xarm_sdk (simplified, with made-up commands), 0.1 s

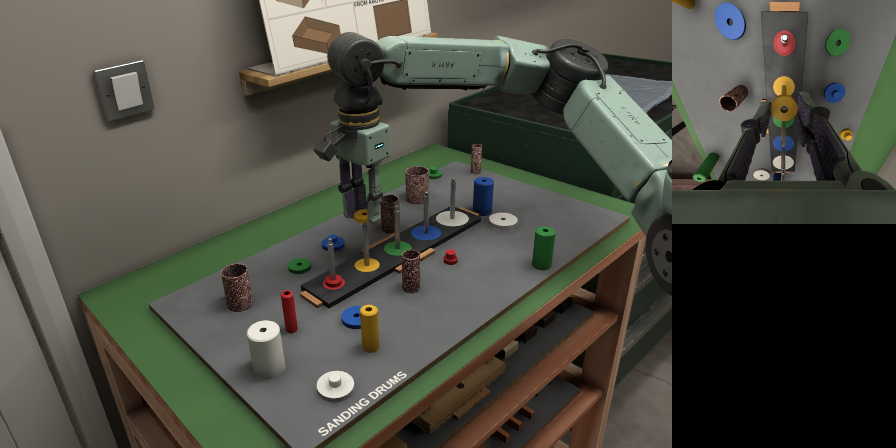R 685 165 136, 0 0 -100, 100 0 0, 33. Base. Camera 44 733 579, 69 -54 -48, -65 -76 -7
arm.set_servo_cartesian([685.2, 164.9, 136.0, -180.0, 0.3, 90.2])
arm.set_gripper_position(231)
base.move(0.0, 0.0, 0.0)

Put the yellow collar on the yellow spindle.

arm.set_servo_cartesian([685.1, 164.9, 130.6, -180.0, 0.3, 90.2])
arm.set_gripper_position(202)
base.move(0.1, 0.0, 0.0)
